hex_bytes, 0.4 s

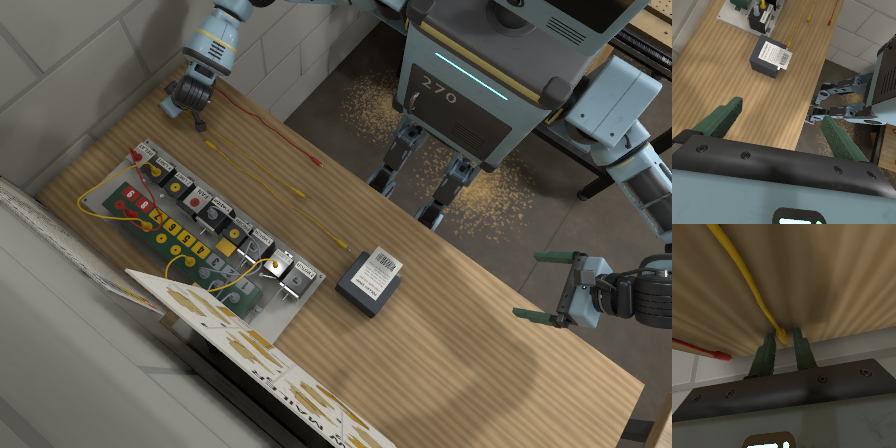R -384 1124 746, -48 78 40, -64 0 -77, 25. L 424 802 168, -53 81 27, 47 1 88, 110. Base. Camera 1140, 7 94 33, 100 -7 0

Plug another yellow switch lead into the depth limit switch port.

8077F87FC8097FF807FFF800800800800800800000800800800
